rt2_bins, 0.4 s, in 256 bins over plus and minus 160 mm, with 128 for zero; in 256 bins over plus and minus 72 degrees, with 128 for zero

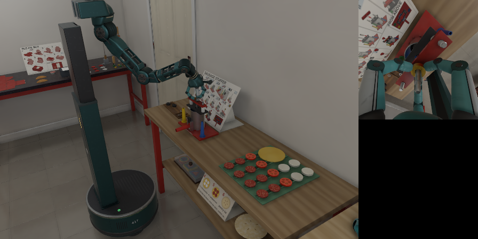R 477 -353 206, 4 -1 -100, -99 -14 -3, 25, tips 0 -22 135, 19 11 137, -16 9 137. Base. Camera -345 -1714 906, 40 79 -46, 88 -48 -5

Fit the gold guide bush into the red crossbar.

0 128 128 123 128 128 128 239 128 128 128 128 128 128 128 128 128 128 128 128
